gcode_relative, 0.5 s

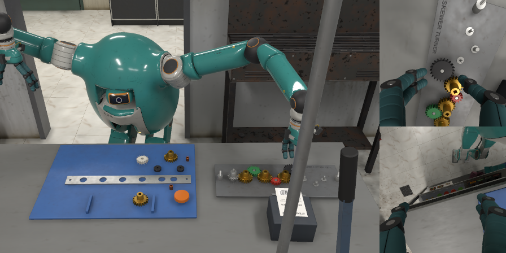R 301 -319 211, 0 0 -100, 0 100 0, 126, tips 0 -75 146, 12 74 147, -12 74 147. L 327 711 63, 0 2 -100, 91 41 0, 59, tips 0 39 146, 12 -38 147, -12 -37 146. Base. Camera 1402 625 902, -80 -20 -56, -24 97 0

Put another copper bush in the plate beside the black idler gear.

T2 G91 G1 X25.1 Y-54.5 Z31.1 A-0.2 B0.3 C-13.4 S28.9
T2 M100 (thumb) 0.0 -11.7 0.1
T2 M100 (index) 0.0 9.3 0.1
T2 M100 (middle) 0.0 10.0 -0.4
